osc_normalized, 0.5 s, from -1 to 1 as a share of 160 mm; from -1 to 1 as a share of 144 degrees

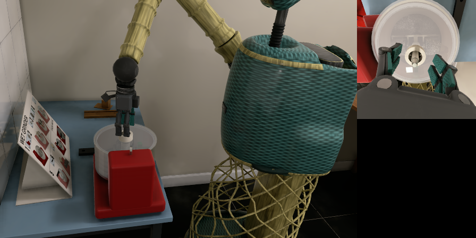R 599 89 245, -1 1 -100, -18 -98 0, 75. Base. Camera 563 1140 861, -14 -87 -47, -99 10 9

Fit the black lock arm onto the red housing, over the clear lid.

[0.281, -0.477, 0.199, 0.001, -0.002, 0.054, -0.26, 0.000, 0.000, 0.000]
